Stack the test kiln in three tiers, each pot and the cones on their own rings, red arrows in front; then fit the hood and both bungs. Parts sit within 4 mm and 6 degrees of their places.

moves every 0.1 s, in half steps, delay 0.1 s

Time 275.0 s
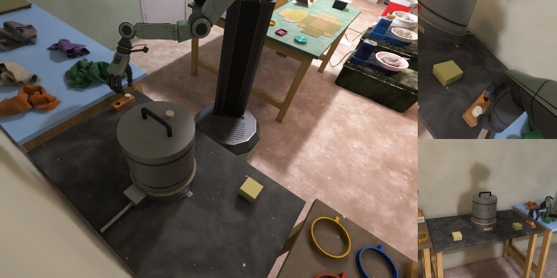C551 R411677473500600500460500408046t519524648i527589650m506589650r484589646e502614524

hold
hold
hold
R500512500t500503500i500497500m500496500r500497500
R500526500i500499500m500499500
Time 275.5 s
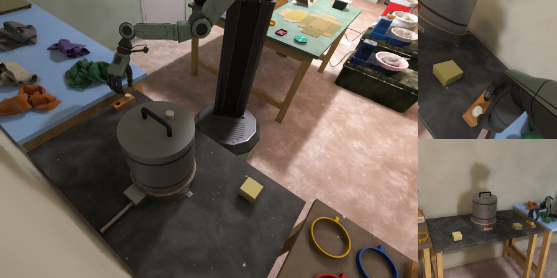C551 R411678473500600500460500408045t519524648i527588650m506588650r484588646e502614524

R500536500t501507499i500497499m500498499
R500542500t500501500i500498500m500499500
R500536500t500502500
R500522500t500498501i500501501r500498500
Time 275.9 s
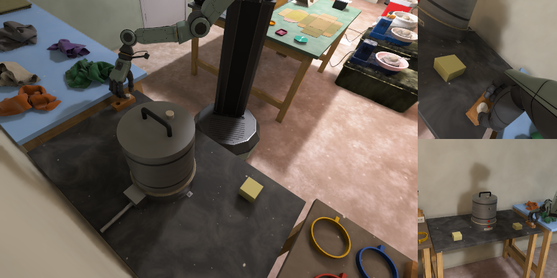C551 R412687473501600500460500408038t520528648i527585650m506586650r484586646e500613523

R500510500t500502500i500498500m500497500r500495500
R500504500t500504500i500495500m500495500r500495500
Rm500495500r500495500
Rt500504500i500495500m499495500r500495500
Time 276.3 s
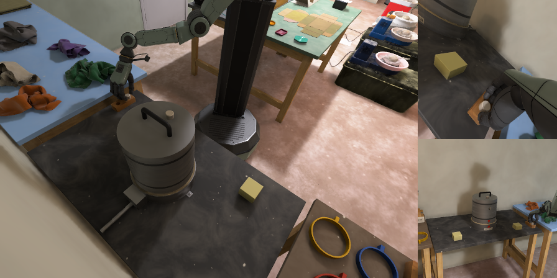C551 R411688473500600500460500408031t520532648i527582650m506581650r484581646e500613523

Rt500503500i500495500m499495500r500495500
Rt500503500i500495500m500495500r500495500
Rt500503500i500495500m500495500r500495500
Rt499500500i500498500m500495500r500495500
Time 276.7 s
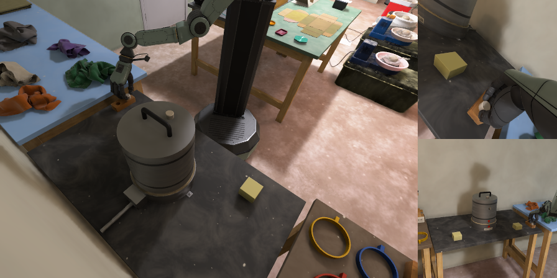C551 R411688473500600500460500408023t520534649i527576650m505575650r484574646e500613523

Rt500499500i500501500m500495500r500495500
Rt500503499i500498499m500500499
Rt501509498i500495499m500500499
Rm500499499
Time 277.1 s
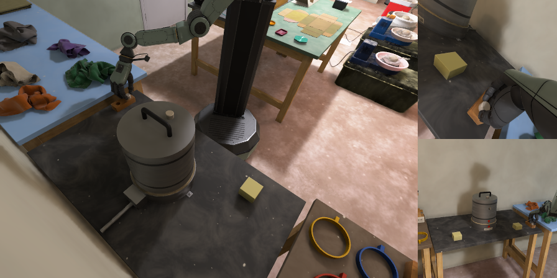C551 R411688473500600500460500408021t520535648i527576650m505574650r484569646e500613523

R500498500t500509498i500494499m500497499
R500484500
R500468500
R500462500500498502500
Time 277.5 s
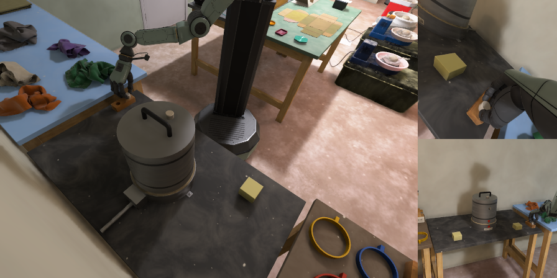C551 R411685473500600500460500408020t519535648i527575650m505574650r484569646e501613523

R504464500500494504500
R506474499501488510500
R510486497498480516500t502510498i500493498m501497499
R517490492498476520500t502511498
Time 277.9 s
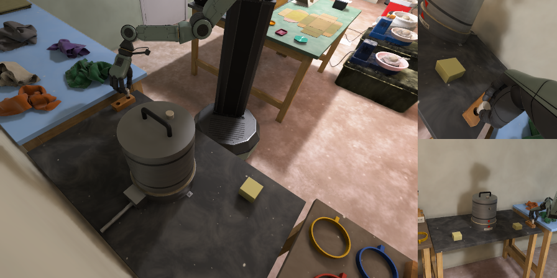C551 R412679472492600499469496405020t519535648i527575650m505574650r484569646e504616524

R523490491497474522500m501496499
R532488488497474524500t501511497
R536486484497474524500t501512497i499492498
R543486479497476524500m500496498
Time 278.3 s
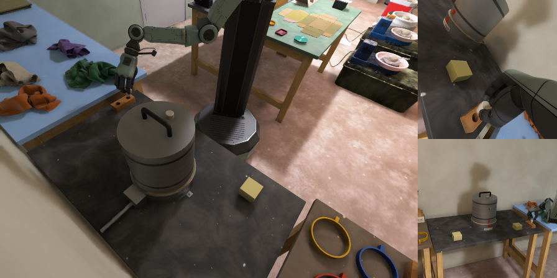C551 R418676469475597494490491401020t520536649i527575650m506574650r484569646e514623526

R547484475495476524500
R553484474495474522500
R556482472495474524500
R560482469495476526500
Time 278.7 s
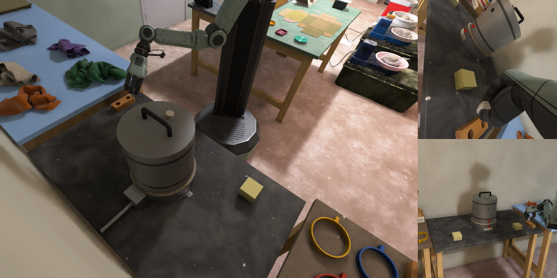C551 R429671463459590484512488401020t520536649i527575650m505574650r484569646e526629527

R565480465497476524500
R569480462497476524500
R571480460495478526500
R573480460493478525500
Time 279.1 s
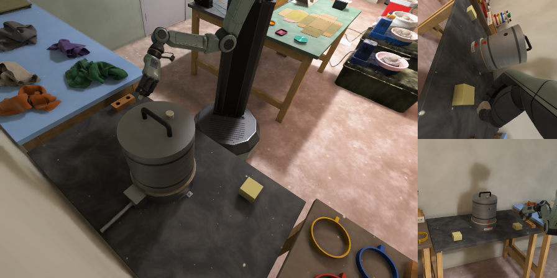C551 R444666455446580473531490406020t520536649i527575650m505574650r484569646e540634529

R575478459493476525500
R576476455493478527500
R578478453493478527500
R578478453493478525500
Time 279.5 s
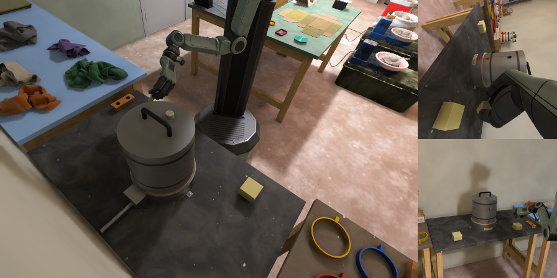C551 R461661444436565459549494413020t520536649i527575650m505574650r484569646e553637533

R576478451493480527500
R574478451493480527500
R574480451491480527500
R573480448491480527500
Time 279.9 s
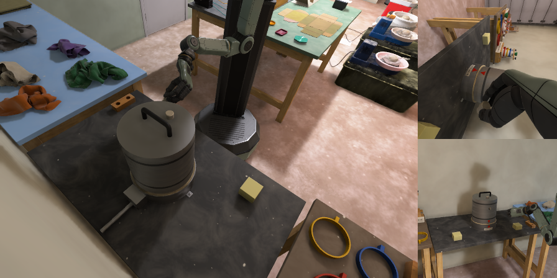C551 R477655432431548446562501421020t520536649i527575650m505574650r484569646e562637538

R571480448490480529500
R567482448490480529500
R561484449490480529500
R554484450488482529500
